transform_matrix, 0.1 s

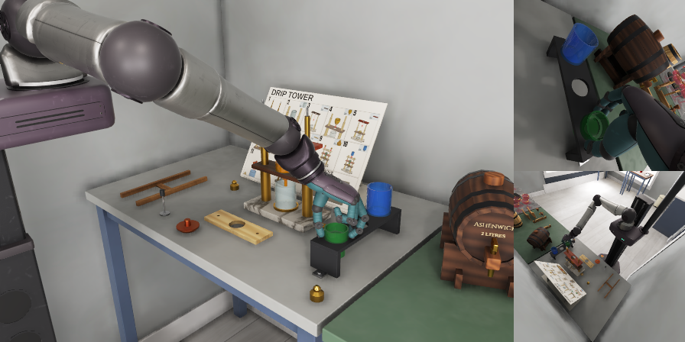R 467 -351 79, -6 -7 -100, 77 -64 0, 47, tips 15 12 125, 23 73 126, 6 74 126, -10 41 66, -21 39 60. Base. Camera -166 -886 526, 58 73 -36, 77 -64 -4
matrix: 0.634 0.771 -0.055 0.467 0.768 -0.636 -0.066 -0.351 -0.086 0.000 -0.996 0.079; gripper: 0.047; thumb: 0.015 0.012 0.125; index: 0.023 0.073 0.126; middle: 0.006 0.074 0.126; ring: -0.010 0.041 0.066; little: -0.021 0.039 0.060
base: 0.000 0.000 0.000

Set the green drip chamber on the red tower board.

matrix: 0.634 0.771 -0.055 0.466 0.768 -0.637 -0.066 -0.351 -0.086 0.000 -0.996 0.085; gripper: 0.029; thumb: 0.016 0.032 0.122; index: 0.023 0.066 0.124; middle: 0.006 0.065 0.123; ring: -0.010 0.041 0.063; little: -0.020 0.039 0.057
